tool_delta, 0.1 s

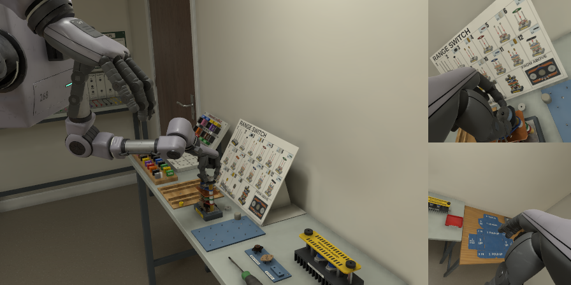R -163 153 599, 0 100 0, 99 0 -11, 96, tips 15 -12 123, 26 105 124, 5 106 125, -16 106 122, -40 102 103. L -39 596 1323, 1 100 3, -75 3 -66, 11, tips 15 -28 124, 22 -63 126, 5 -45 63, -12 -43 56, -28 -40 51. Base. Camera 752, -1 33 94, 100 4 0

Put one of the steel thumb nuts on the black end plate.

R500500500 L500500501500500500501t500501500i500499500m500500500r500500500l500500500 B500500500
